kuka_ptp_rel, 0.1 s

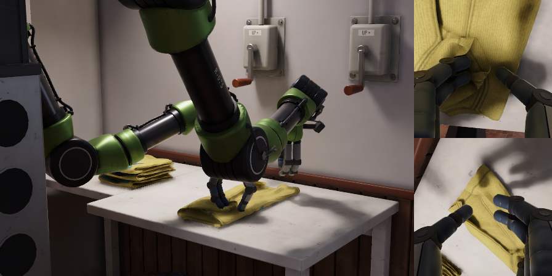R joints -8 29 78 39 -65 136, 713 -34 79, 17 24 -96, -61 -74 -29, 26, tips 0 -22 145, 12 21 147, -12 21 147. L joints -20 15 96 35 -91 121, 524 -11 22, 1 1 -100, 7 -100 -1, 32, tips 0 25 146, 12 -24 146, -12 -24 146. Torso joints 551. Base. Camera -561 -830 431, 76 62 -18, 63 -77 -1

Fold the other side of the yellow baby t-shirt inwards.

R: PTP_REL {A1 -0.13, A2 0.01, A3 0.37, A4 -1.88, A5 -0.14, A6 2.21}
R: GRIP(25.8)
L: PTP_REL {A1 -0.27, A2 -0.21, A3 0.30, A4 -0.09, A5 0.07, A6 0.25}
L: GRIP(32.3)
L: SET_middle({middle_x 0.0, middle_y -1.2, middle_z 0.5})
